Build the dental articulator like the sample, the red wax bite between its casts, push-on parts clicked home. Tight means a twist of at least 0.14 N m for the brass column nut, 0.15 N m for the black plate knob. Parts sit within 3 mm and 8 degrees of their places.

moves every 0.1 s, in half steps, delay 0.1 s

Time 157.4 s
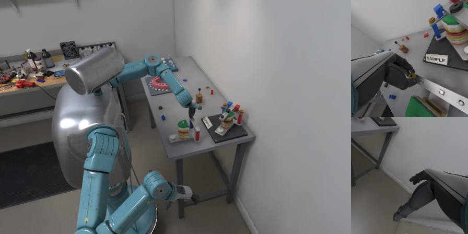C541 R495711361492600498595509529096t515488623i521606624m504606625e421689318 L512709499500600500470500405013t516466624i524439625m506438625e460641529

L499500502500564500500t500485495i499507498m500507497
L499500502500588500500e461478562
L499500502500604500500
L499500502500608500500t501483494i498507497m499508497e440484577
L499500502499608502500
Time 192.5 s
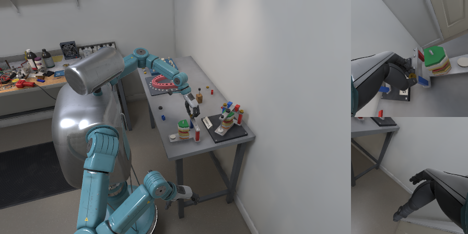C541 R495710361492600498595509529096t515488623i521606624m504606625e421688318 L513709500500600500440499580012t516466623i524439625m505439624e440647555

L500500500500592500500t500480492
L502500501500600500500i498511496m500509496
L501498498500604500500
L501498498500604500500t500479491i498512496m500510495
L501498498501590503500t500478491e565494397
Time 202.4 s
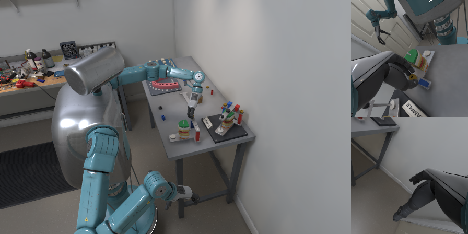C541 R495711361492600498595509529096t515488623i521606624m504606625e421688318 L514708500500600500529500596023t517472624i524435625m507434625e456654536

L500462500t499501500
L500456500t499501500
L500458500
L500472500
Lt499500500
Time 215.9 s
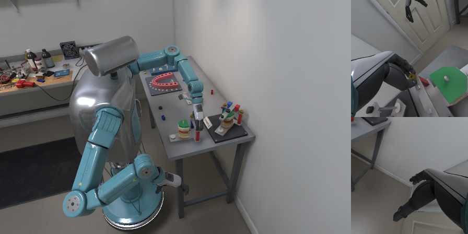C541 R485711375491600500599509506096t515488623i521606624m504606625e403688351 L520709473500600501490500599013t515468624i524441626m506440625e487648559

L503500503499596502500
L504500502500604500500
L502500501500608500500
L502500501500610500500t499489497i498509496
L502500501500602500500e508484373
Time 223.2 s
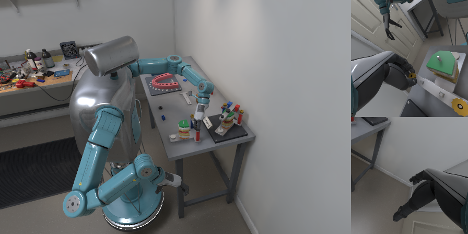C541 R485711375491600500599509506096t515488623i521606624m504606625e403688351 L521709474500600500544500590012t516466623i524439625m506439625e490656545

L501500498500610500500e509490365
L500498500501592498500
L500498500501570498500
L500500500503540499500
hold
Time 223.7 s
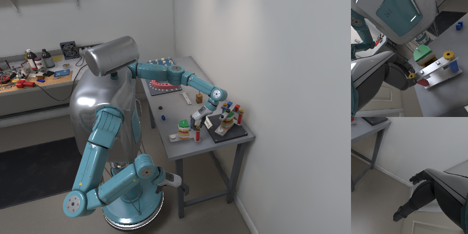C541 R486711375491600500599509506096t515488623i521606624m504606625e403688351 L521709473499600499595501530012t515467623i524439625m506439625e491654518

hold
hold
L500498500t500489497i499505498m500505498
L498496499t500499500i500501500m500501500
L500496500501500498500t500501500i500499500m500499500
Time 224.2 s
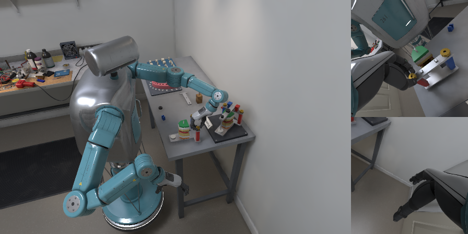C541 R486711375491600500599509506096t515488623i521606624m504606625e403688351 L521709473499600500596501528014t515468624i524439624m506439625e491654517

Lt500501499i500498500m500498500
L500494500501496498500t500501500i500497500m500498500
L500488500501490498500t500501500i500497500m500497500
L499488502500472500500t500502500m500497500
L499490502500450500500t500503500i500498500m500497500
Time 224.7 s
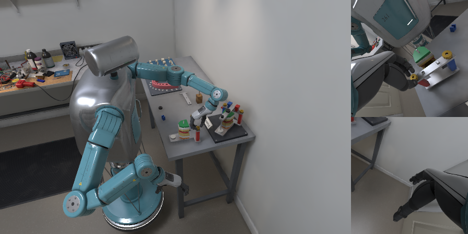C541 R485711375491600500599509506096t515488623i521606624m504606625e403688351 L521707473500600500593500536020t515471624i525435625m506435625e491654522

L501496503500424500500i500498500m500497500e504502599
L501498503500406500500
L499500502500398500500t500502500i499498500e487498618
L498500499498396499500i499499501
L500500500498398499500e478476593
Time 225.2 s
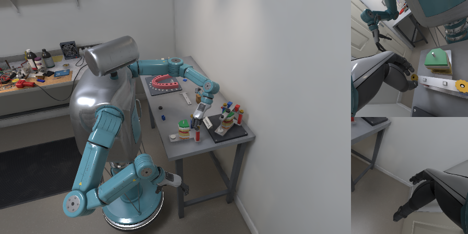C541 R485711376491600500599509506096t515488623i521606624m504606625e403688351 L521706473500600501537498593026t515474624i524433625m506432625e489653550

L500500500497400501500m501500500
L498500499497412501500t500500501e485442546
L498498499498424499500
L498498499498430499500
L498500499497432501500e495448496
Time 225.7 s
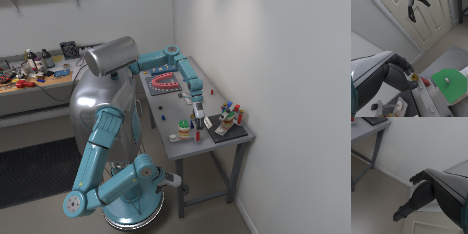C541 R485711375491600500599509506096t515488623i521606624m504606625e403689351 L521706473501600501462500592027t515474625i524433626m507432625e486639560

L497502501499434502500
L500500500500432500500
L501500498500422500500
L501500498500408500500e517506455
L501498498500398500500
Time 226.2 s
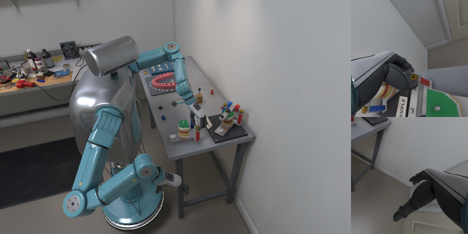C541 R485711376491600500599509506096t515488623i521606624m504606625e403688351 L520706474499600501412499547027t515474625i524433626m507432625e488636554

L502498496498394499500e521504420
L501500498500394500500
L501500498500396500500
L501504498502406501500e508516414
L500508500502422501500
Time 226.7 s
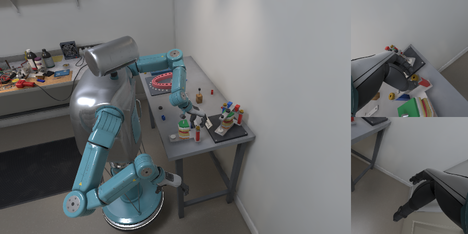C541 R485711375491600500599509506096t515488623i521606624m504606625e403688351 L520706473500600499409500458027t515474625i524433626m507432625e492639533

L498512499503448499500
L498514499501474498500
L500512500500492500500
hold
hold
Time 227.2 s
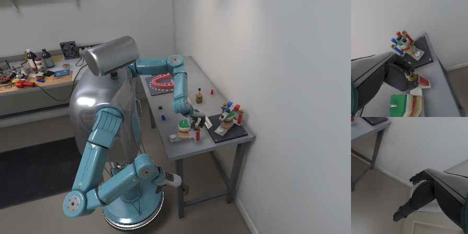C541 R485711376491600500599509506096t515488623i521606624m504606625e403688351 L520709473500600500422500437027t515474625i524433626m507432625e492642527

L502500501t500498500i500502500
Lt500494500i500506500m500504501
Lt500494500
L500500500500504500500m500505500
L500500500500520500500t501494498i500503499m499502499
L501500503500540500500t502483494i499508497m499506497
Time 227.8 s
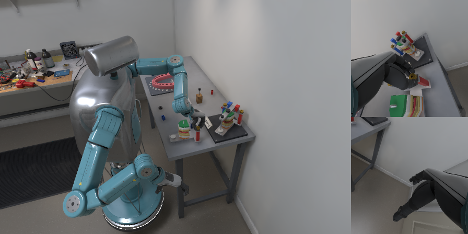C541 R485711375491600500599509506096t515488623i521606624m504606625e403688351 L521709473500600500421500439018t515470625i524437626m507437626e492642528

L501500503500570500500t503476490i498512495m499509495e498482556
L501500503500594500500t502478492i498511496m500508496
L501500503500606500500t501478491i498511496m500508496e488478590
L501498503500608500500t501475489i498513495m500509496
L501498503499610502500e478488588
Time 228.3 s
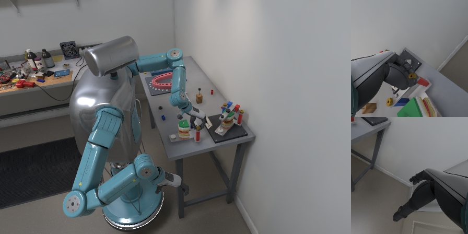C541 R485711376491600500599509506096t515488623i521606624m504606625e403688351 L520709473500600501400500509012t517466624i524439625m506439624e490638547

L501500503499608502500t500476490
L501500503498592499500t500477491e483474541
L502500501498574499500t500479492i497512496m500508497
L502500501499564502500t500480492
L502498501499560502500t499481493i498511496m500507497
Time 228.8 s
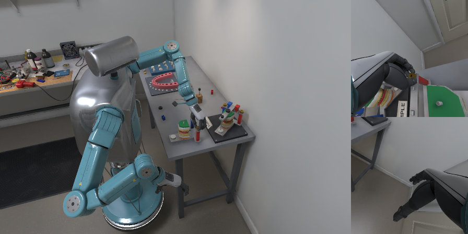C541 R485711375491600500599509506096t515488623i521606624m504606625e403688351 L520709474500600501439499580012t516466623i524439625m506438624e486633557

L504498500498558499500t499483493i498511496e502536512
L503498499499558497500t499483494m500507497e505574515
L502498501500560500500t499483494i498509497m500506498e503588508
L503498499500574500500t500481493i498511496m500507497e507594483
L502500501500592500500
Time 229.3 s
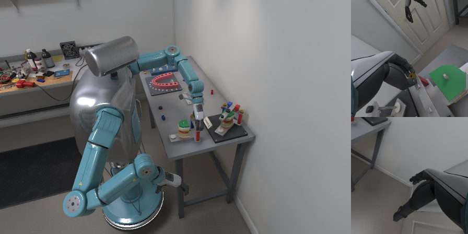C541 R486710376491600500599509506096t515488623i521606624m504606625e403688351 L521709474500600500489499599013t515466624i524439625m506438624e487649558

L502500501500604500500
L503500499500608500500t500480493m500508497
L503498499500610500500t500480492i498512496
L501500498500610500500e511488366
L499498497501596498500t500481493
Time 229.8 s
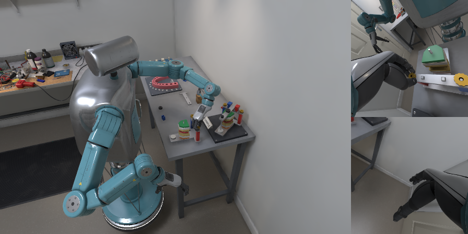C541 R485711376491600500599509506096t515488623i521606624m504606625e403688351 L521709474499600499574501567012t515466623i525439625m506438624e492656532

L499498497503574499500i497511496
L498498499503546499500
Lt500483494i497510497m500507497
hold
Lt500484495i498509497m500506498
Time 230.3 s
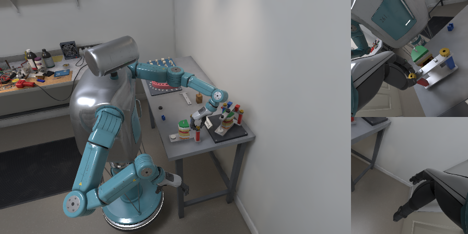C541 R486711375491600500599509506096t515488623i521606624m504606625e403688351 L521709473500600499596500527013t515466624i524439625m506438624e491654518

Lm500505498
Lt500485495
Lt500490497i499506498m500503499
Lt500498500i500501500m500501500
L499498497t500501500i500499500m500499500
Lt500501500i500498500m500499500
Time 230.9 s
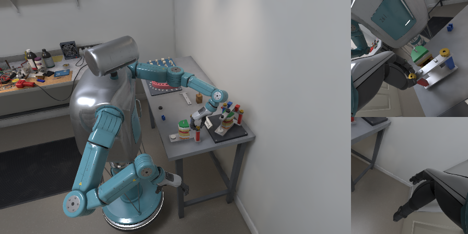C541 R485711375491600500599509506096t515488623i521606624m504606625e403688351 L521709473500600500596500527015t514468624i524439625m506438625e491654518

L498496499t500501500i500498500m500498500
L500492500500496500500t500502500i500498500m500497500
L500488500500486500500t500503499i500496500m500496500
L500488500500468500500t500503499m500498500
L499492502500446500500t500503500m500499500e508496575
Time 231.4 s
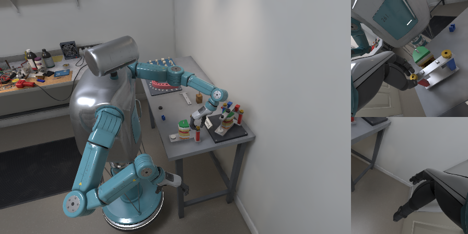C541 R485711375491600500599509506096t515488623i521606624m504606625e403688351 L521707473500600500594500534022t514471624i524434625m506434625e491653523

L501496503500420500500m500499500e503498606
L499498502500402500500i500499500
L499500502499394502500t501501500e486496620
L497500501497394501500t501500500
L497500501498396499500
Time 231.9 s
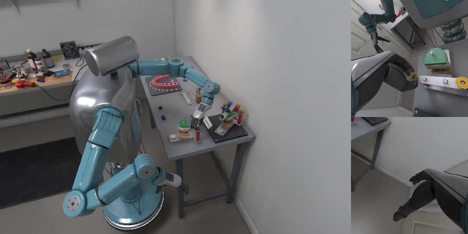C541 R485711376491600500599509506096t515488623i521606624m504606625e403688351 L521706473500600501541499591027t515474624i524432625m506432625e489652551

L497500501498400499500e479444565
L500500500498412499500
L500498500497424501500
L498500499497430501500
L496500500499430502500e498492506
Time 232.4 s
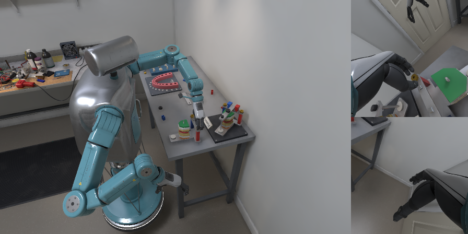C541 R485711375491600500599509506096t515488623i521606624m504606625e403688351 L521706473500600501463500593027t515474624i524432625m506432625e486637560

L498500499499428502500e503522499
L503500499500422500500
L503498497501412498500
L501500498501400498500
L501500498498394499500e523510425
